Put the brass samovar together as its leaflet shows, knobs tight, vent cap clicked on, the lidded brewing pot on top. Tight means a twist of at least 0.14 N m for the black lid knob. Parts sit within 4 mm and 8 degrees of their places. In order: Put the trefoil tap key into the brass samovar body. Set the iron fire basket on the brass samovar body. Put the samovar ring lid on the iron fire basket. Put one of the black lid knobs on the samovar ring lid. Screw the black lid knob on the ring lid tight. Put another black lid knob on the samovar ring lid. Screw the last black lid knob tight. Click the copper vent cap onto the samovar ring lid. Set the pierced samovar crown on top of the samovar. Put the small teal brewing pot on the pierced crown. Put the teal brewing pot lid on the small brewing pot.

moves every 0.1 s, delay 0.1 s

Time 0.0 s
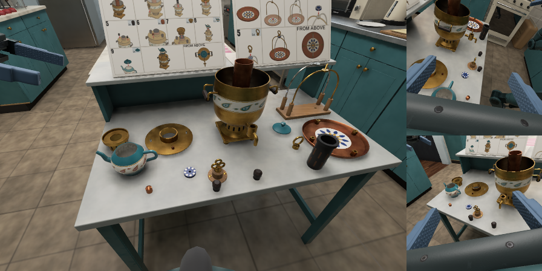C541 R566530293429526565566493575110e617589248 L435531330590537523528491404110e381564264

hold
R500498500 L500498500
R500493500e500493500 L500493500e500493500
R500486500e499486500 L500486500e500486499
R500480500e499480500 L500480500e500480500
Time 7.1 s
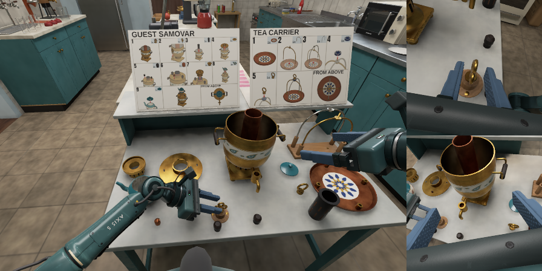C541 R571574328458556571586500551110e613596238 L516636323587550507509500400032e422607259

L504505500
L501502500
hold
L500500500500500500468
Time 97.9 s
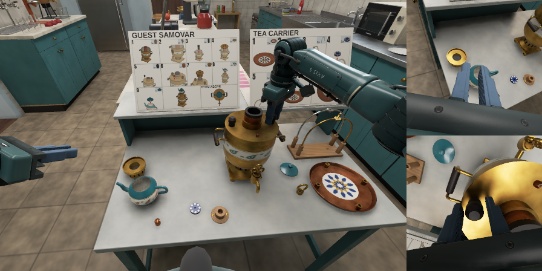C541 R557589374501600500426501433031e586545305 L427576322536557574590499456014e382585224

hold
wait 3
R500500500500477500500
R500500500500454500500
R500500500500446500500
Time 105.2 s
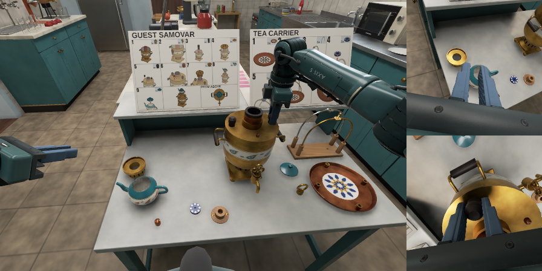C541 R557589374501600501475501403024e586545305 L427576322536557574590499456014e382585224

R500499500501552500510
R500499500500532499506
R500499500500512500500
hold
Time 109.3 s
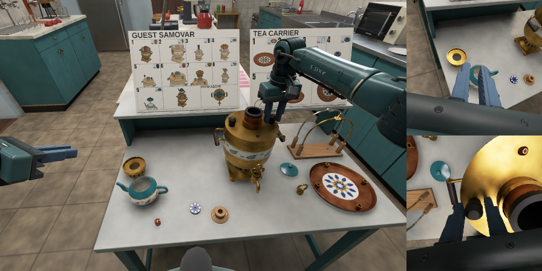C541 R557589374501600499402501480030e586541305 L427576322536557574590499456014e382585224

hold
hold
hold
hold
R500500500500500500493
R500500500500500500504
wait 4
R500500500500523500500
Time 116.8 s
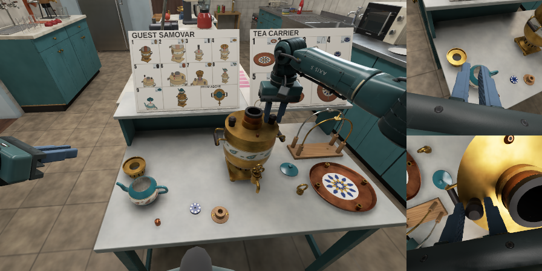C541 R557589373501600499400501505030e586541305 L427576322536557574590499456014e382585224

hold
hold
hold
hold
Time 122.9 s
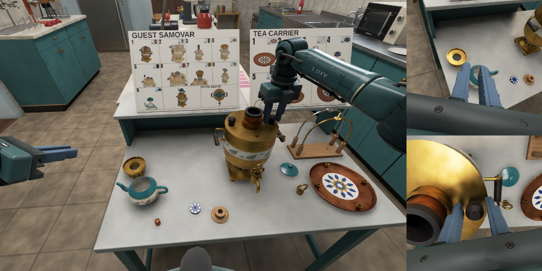C541 R557589374499600500597501526033e587543304 L427576323536556574590500456014e382585224

R501467499502500501500 L519544498505506498540
R503473497504499502500 L521543495503506500540
R509483493508498503500 L523543493500506501538
R512492487513496505500 L524542491497506502500
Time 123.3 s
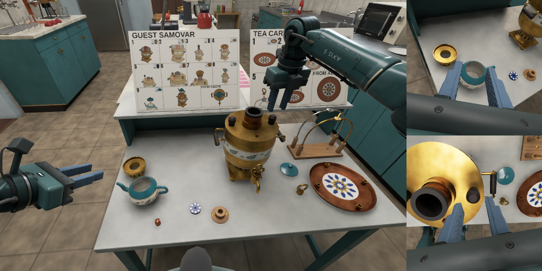C541 R558576373497600505596502527033e589538304 L436595322544551574586500449040e391594215

R514497482515495507500 L524541490496507502500
R513498479516495507500 L524542490496507502500
R511499477516495507500 L523542490496507502500
R509499474516495507500 L524542490496506502500
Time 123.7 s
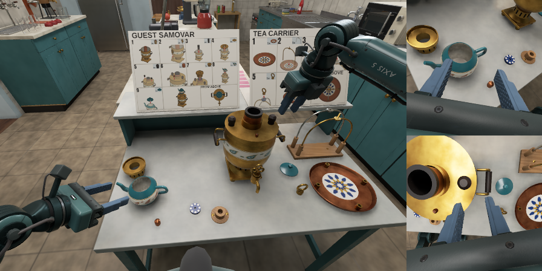C541 R564574365487595528594503534033e610542291 L447613318549556566580500440064e395597212

R508499470516495507500 L524541490497506502500
R506500467517495507500 L524542489497507503500
R504500465516495508500 L523541489496507503500
R504500464516495507500 L521538491496506502500
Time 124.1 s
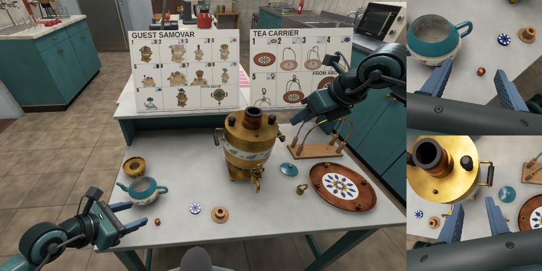C541 R567574352475584549591503541033e627545271 L457631313553561558574500433064e400601211

R504500463516495507500 L513524494498504501500
R503500462516495507500 L505508497
R504499462516495507500
R503499465515495507500
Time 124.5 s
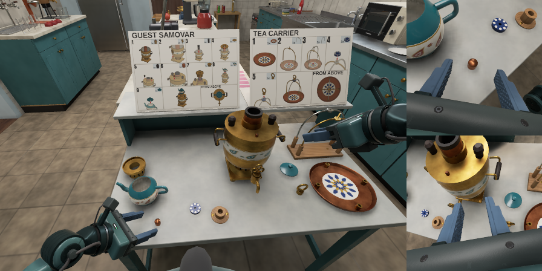C541 R569575336463566565588501548033e636542244 L462640312555563554571499429064e403603212

R502499478510497504500
hold
hold
R500500501
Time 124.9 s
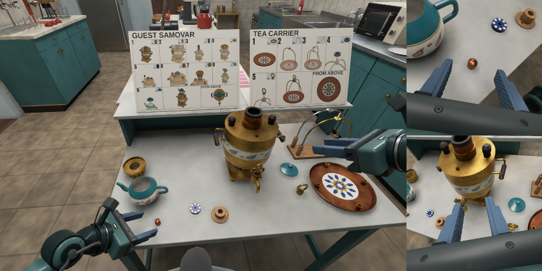C541 R570574328458556571586500551033e637535228 L462640312555563554571499429064e403603212

L500501501500500500480
L504507505
L508513509500500501500
L509515510
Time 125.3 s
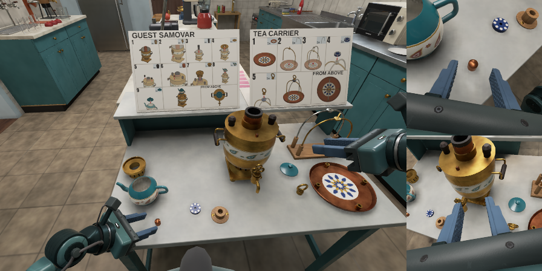C541 R570574328458556571586500551033e637535228 L463642313555564554571499429045e404604213

L509515508
L507512507
L505508505
L502504502
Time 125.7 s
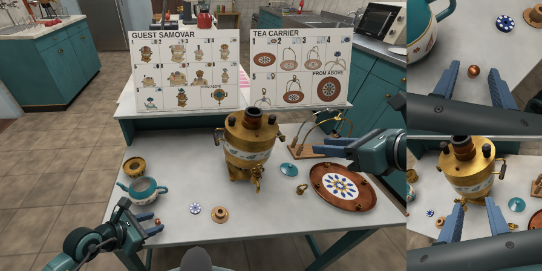C541 R570574328458556571586500551033e637535228 L467647317554564554571500429044e408608216

hold
L500501500
L500500500500499500465
hold
L500500500
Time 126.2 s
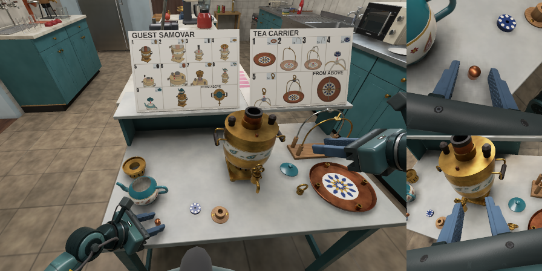C541 R570574328458556571586500551033e637535228 L467648317554564555571500430044e409608217

hold
hold
hold
hold
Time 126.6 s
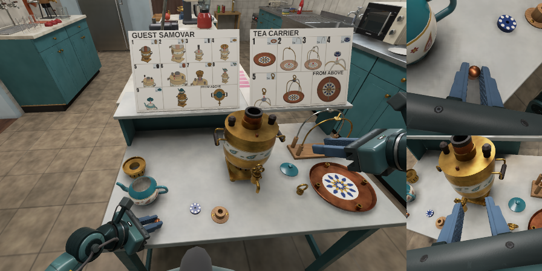C541 R570574328458556571586500551033e637535228 L467648317554564555571500430017e409608217

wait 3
L500487500
L502473501500501500500
L508466507500502500500
L516464514500502500500
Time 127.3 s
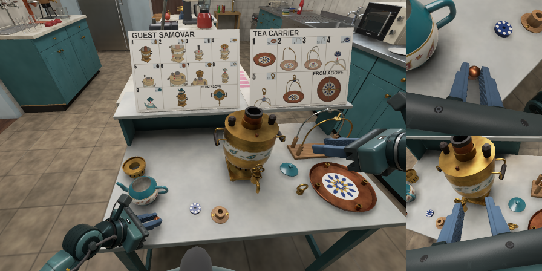C541 R570574328458556571586500551033e637535228 L467643317554564555571500430017e409608217

L522462519500503500500
L525461521500504500500
L527460523500505500500
L528461523500505500500
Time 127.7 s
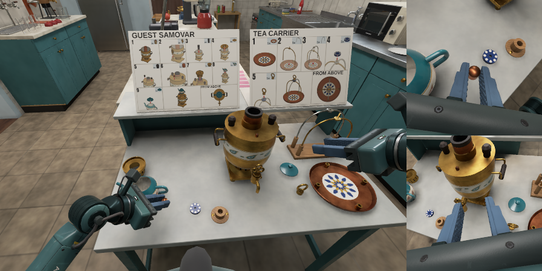C541 R570574328458556571586500551033e637535228 L476626324557564552568500426017e412610230

L528461523500504499500
L527461523500504499500e522496547
L528461522500504500500e524492547
L530464521500504500500e525488545
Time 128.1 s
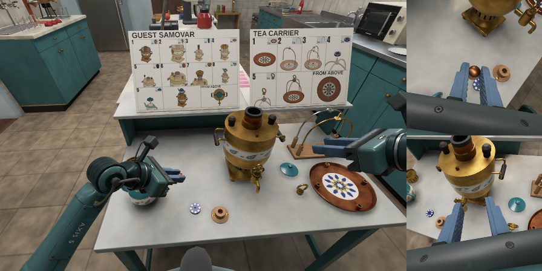C541 R570574328458556571586500551033e637535228 L488609334560564548563500422017e420610251

L533467520500503500500e526486542
L536471518500502500500e529486538
L540475516500502500500e531485533
L542479514e533484528
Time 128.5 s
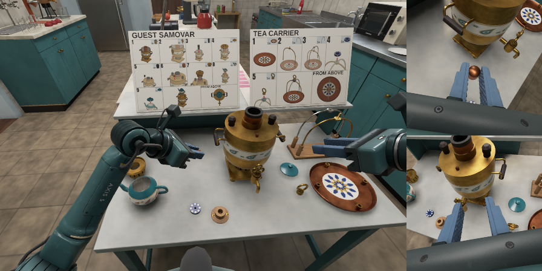C541 R570574328458557571586500551033e637535228 L502595343562564545559500419017e431604270

L546481513e535484524
L548485511501500500500e536484520
L550486511e537482518
L547487510e530479517
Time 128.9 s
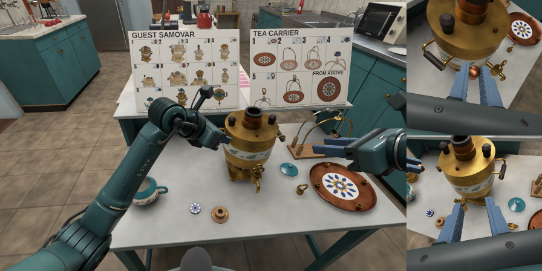C541 R570574328458556571586500551033e637535228 L522587349563565544557500418017e446597281

L528492506e515485512
L509497502
hold
hold
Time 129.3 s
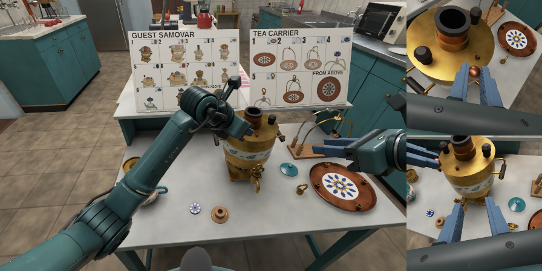C541 R570574328458556571586500551033e637535228 L535583351562564544557500418017e454591286

hold
hold
L511502507e501491508
L522503512e506484513
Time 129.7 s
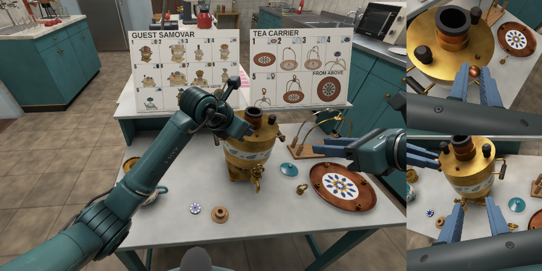C541 R570574328458556571586500551033e637535228 L535583352563564544557500418017e454591286

L524504512500501500500e507483512
L519505509e505486509
L511506505e502493504
L504507501e499500500
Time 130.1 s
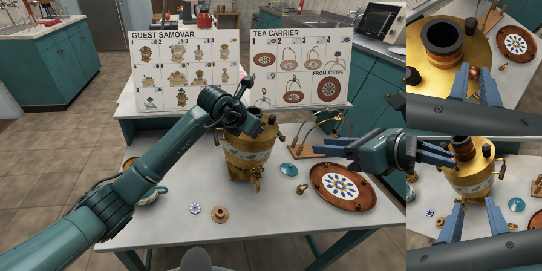C541 R570574328458556571586500551033e637535228 L544585356563564544557500418017e456585290

L501508500
L500508500
L500505500
hold
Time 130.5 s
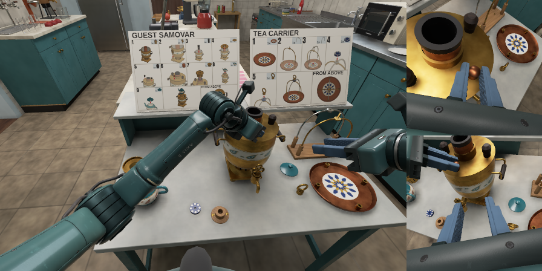C541 R570574328458556571586500551033e637535228 L545589356563564544557500418017e456585290

hold
L500501500
L500503500
L500504500
L500505500
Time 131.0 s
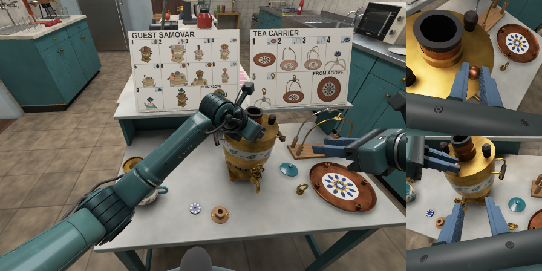C541 R570574328458556571586500551033e637535228 L545589356563564544557500418017e456585290

L500506500
L500508500
L499510500
hold
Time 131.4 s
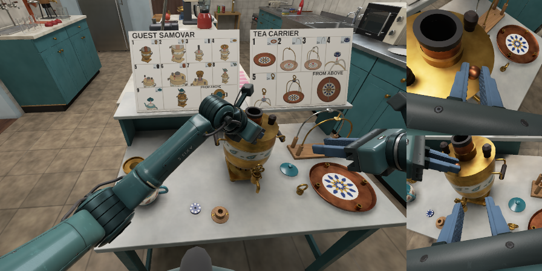C541 R570574328458556571586500551033e637535228 L545590356564563544557500418017e456586290

L499510501
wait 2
L500507500
L500505500
L501502499
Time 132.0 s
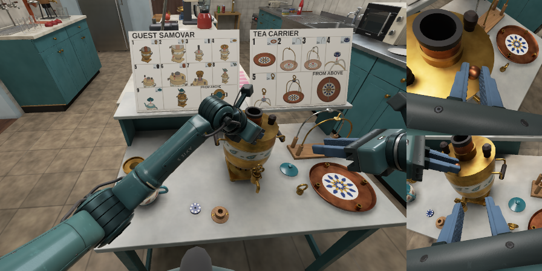C541 R570574328458556571586500551033e637535228 L545590356564563544557500418017e456586290

L501500498
hold
hold
hold
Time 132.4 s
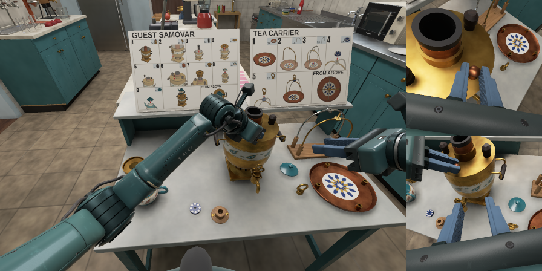C541 R570574328458556571586500551033e637535228 L545590356563564544557500418017e456586290

hold
L501499500500500500515
hold
L500500500
hold
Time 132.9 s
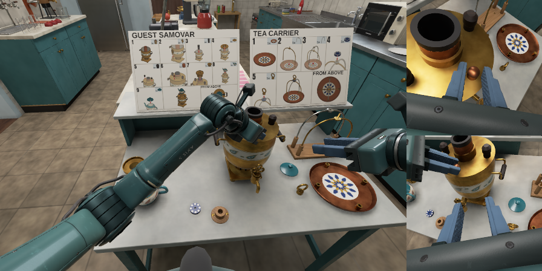C541 R570574328458556571586500551033e637535228 L545590356563564544557500418028e456586290

hold
hold
L495486497
L489475494
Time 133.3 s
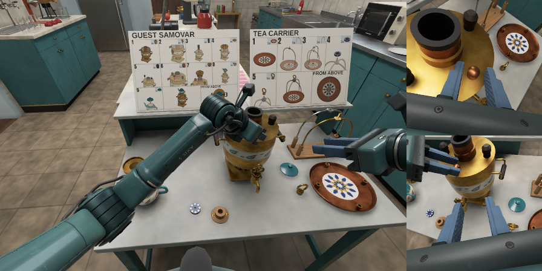C541 R570574328458556571586500551033e637535228 L545589356563564544557500418032e456586290

L480478495
L471491499500500500540
L461505503500500499540e473512493
L453516506500501499540e467516488
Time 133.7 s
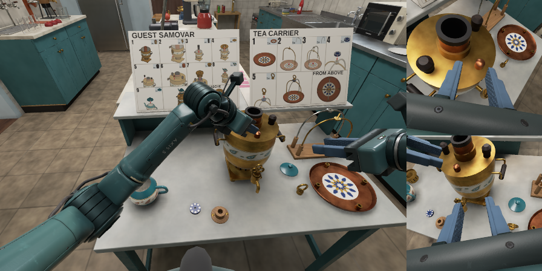C541 R570574328458556571586500551033e637535228 L535582354563564544557500418041e450585291

L450521508500501499540e463515486
L450521508501500500540e464512485
L450521508501500500540e465511484
L450520507500500499538
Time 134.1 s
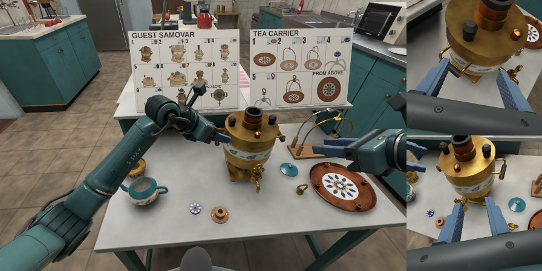C541 R570574328458556571586500551033e637535228 L513591357564563544557501418077e435592285

L450520508500500499500
L449520508
L450521507501501500500
L450521507
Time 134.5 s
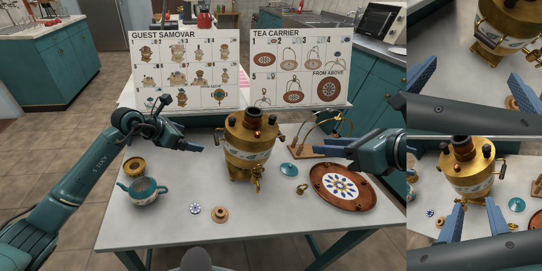C541 R570574328458556571586500551033e637535228 L491599361565562544556500417110e420594278

L449521508e479501484
L449520508500500499500e482501486
L450520507501500499500e484499488
L450520507e485498490
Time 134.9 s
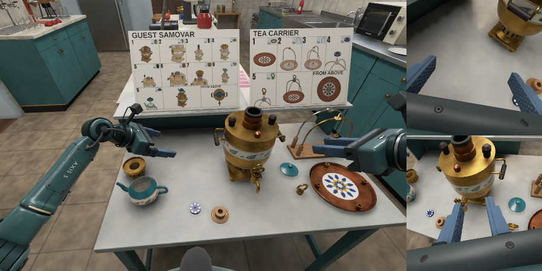C541 R570574328458556571586500551033e637535228 L469608364566561545556500417110e410594271

L451522506501500499500
L454526505
L456529503500499499500
L457532500500499498500
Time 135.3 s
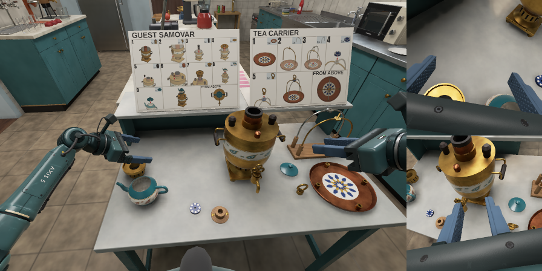C541 R570574328458556571586500551033e637535228 L448619366567559545556501417110e405594267

L459536498501499498500
L463535497501499498500
L478522498
L493507500
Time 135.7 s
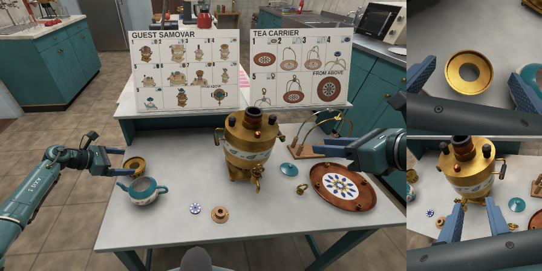C541 R570574328458556571586500551033e637535228 L431633366568557547557499418110e404594265

hold
hold
L505508503
L510515506500499500500
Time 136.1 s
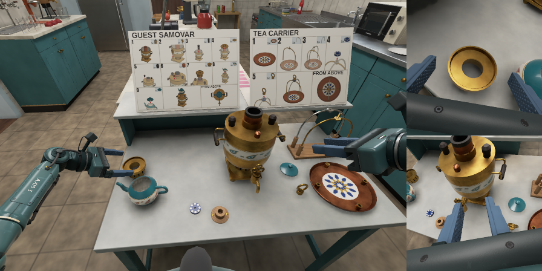C541 R570574328458556571586500551033e637535228 L431634366568557547557500418110e404594266

L513517508
L512516508
L509513506
L506509504
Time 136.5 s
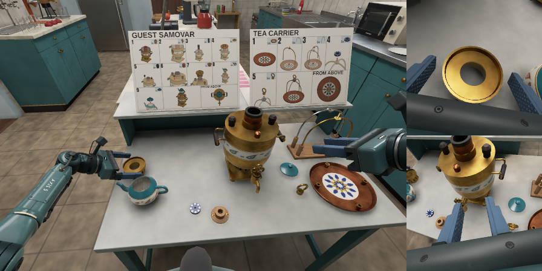C541 R570574328458556571586500551033e637535228 L436641369568557547558500418110e409595270

L503505502
hold
hold
L500499500500500500468
hold
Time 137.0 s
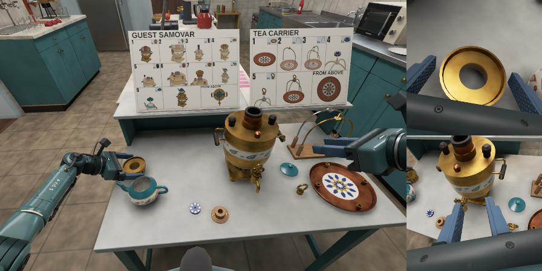C541 R570574328458556571586500551033e637535228 L437643370567557547558500418110e411595271

hold
hold
hold
hold
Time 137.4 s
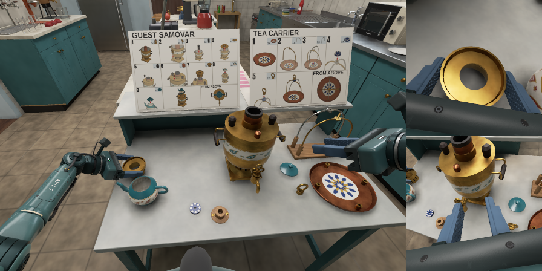C541 R570574328458556571586500551033e637535228 L437643370567557547558500418087e411595271

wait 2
L500487500
L503473500
L514465501e494500495
L526466501500501500500e500501497
